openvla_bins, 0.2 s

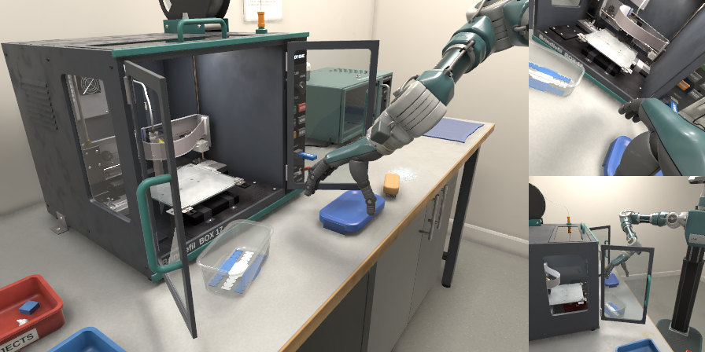R 143 48 744, -8 93 36, -81 -27 53, 96, tips 15 -21 119, 21 110 121, 4 111 123, -12 112 119, -28 107 100. Camera 427, -2 -92 -39

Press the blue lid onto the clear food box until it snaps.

154 138 138 127 135 125 255 128 128 128 128 128 128 128 128 128 128 128 128 128 129 127
